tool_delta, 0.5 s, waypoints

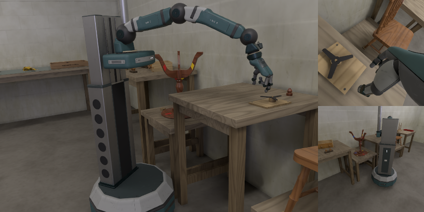R 466 248 1183, -3 91 41, 50 37 -78, 38, tips 16 10 124, 15 83 125, 6 43 74. Base. Camera 1154, -2 26 97, 100 6 0

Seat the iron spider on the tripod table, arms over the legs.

R574494537476474440499t500500500i500500500m500500499 B500500500
